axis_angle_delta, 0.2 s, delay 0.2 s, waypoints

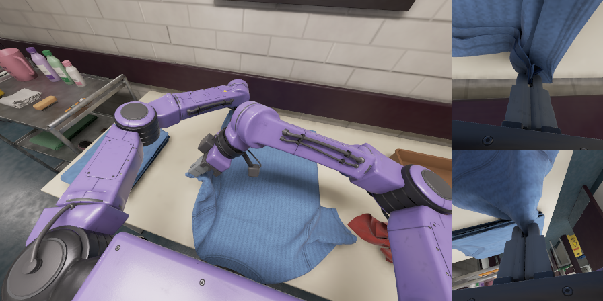R 319 166 183, -21 62 -75, -98 -14 17, 5. L 746 167 68, 58 16 -80, 0 98 20, 4. Base. Head 17 52. Camera 123 21 556, 59 18 -78, 29 -96 0

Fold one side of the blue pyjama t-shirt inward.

right position: 0.2 -5.6 -0.7; rotation: -0.49 -0.82 -0.29 1.7; gripper: 0.6
left position: -0.1 -2.0 -0.1; rotation: 0.99 -0.09 -0.06 5.1; gripper: 0.0
base: 0.0 0.0 0.0
